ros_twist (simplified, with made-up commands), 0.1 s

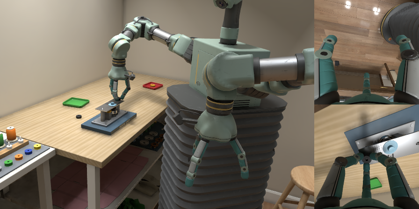R 380 -300 109, 0 0 -100, 100 3 0, 20, tips 0 -17 148, 15 9 148, -17 9 148. L 280 428 176, 0 0 -100, 0 -100 0, 142, tips 0 82 147, 71 -41 147, -71 -41 147. Base. Camera 599 954 555, -29 -89 -35, -96 29 6

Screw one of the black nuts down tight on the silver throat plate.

right_twist: {linear: {x: 0.003, y: -0.002, z: 0.000}, angular: {x: 0.00, y: 0.00, z: 0.04}}
right_gripper: {position: 0.005}
right_thumb: {thumb_x: 0.000, thumb_y: 0.026, thumb_z: -0.023}
right_index: {index_x: -0.056, index_y: -0.035, index_z: -0.029}
right_middle: {middle_x: 0.046, middle_y: -0.026, middle_z: -0.032}
left_twist: {linear: {x: 0.000, y: 0.000, z: 0.000}, angular: {x: 0.00, y: 0.00, z: 0.00}}
left_gripper: {position: 0.142}
left_thumb: {thumb_x: 0.000, thumb_y: 0.000, thumb_z: 0.000}
left_index: {index_x: 0.000, index_y: 0.000, index_z: 0.000}
left_middle: {middle_x: 0.000, middle_y: 0.000, middle_z: 0.000}
cmd_vel: {linear: {x: 0.000, y: 0.000}, angular: {z: 0.00}}
